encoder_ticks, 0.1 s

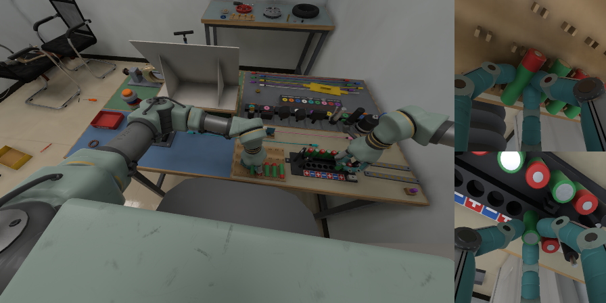R joints 100 67 -124 106 -115 76 -73, 423 -409 72, -1 0 -100, 1 -100 0, 15, tips 0 -15 146, 14 8 147, -13 8 146. L joints 68 11 -95 105 -141 90 39, 383 -69 23, 0 -20 -98, 87 -48 10, 10, tips 0 9 145, 20 -13 147, -6 -2 143. Torso joints 395. Base. Camera 93 8 614, 51 8 -86, 14 -99 0
3185,2810,633,3260,741,2918,1220,15,0,-15,146,14,8,147,-13,8,146,2826,2176,969,3243,448,3071,2495,10,0,9,145,20,-13,147,-6,-2,143,395,0,0,2048

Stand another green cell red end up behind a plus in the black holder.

3185,2810,633,3260,740,2918,1220,18,0,-16,146,15,9,147,-14,9,146,2844,2184,973,3272,450,3068,2480,0,0,1,141,5,-3,140,2,0,139,395,0,0,2048
